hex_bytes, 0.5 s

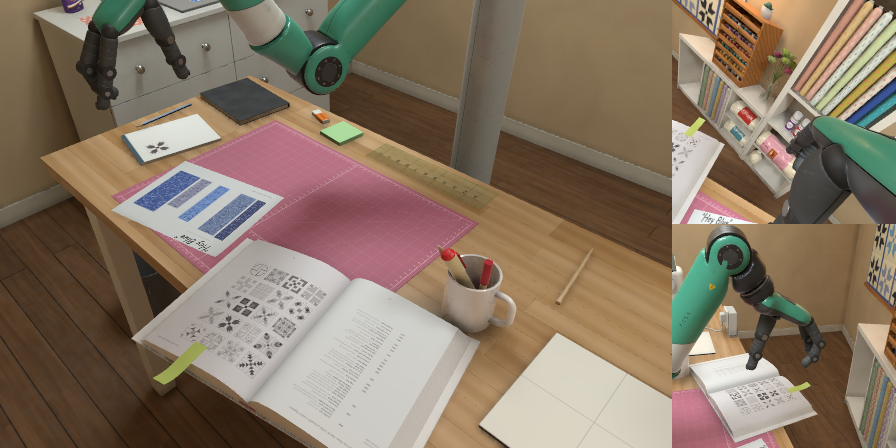R -308 369 808, 0 100 0, -70 0 -71, 109, tips 21 -14 152, 27 130 153, 6 103 151. Camera 1583, -1 63 78, 100 1 0

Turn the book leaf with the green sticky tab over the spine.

8008008008008008004BE8008008007E78007F381D6E05E0
